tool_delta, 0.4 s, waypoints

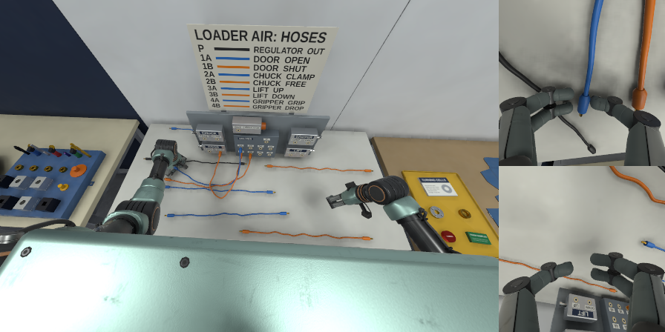R 357 661 231, -11 97 24, -90 0 -43, 22, tips 0 -20 129, 12 19 130, -12 19 130. L -393 786 440, -21 97 13, -50 0 -87, 21, tips 0 19 129, 12 -18 129, -12 -19 131. Base. Camera 787, 0 86 50, 100 0 0

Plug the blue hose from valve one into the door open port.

R500500500500500500501t500500500i500500500m500500500 L501502502500500500488t500495500i500506501m500507500 B500500500
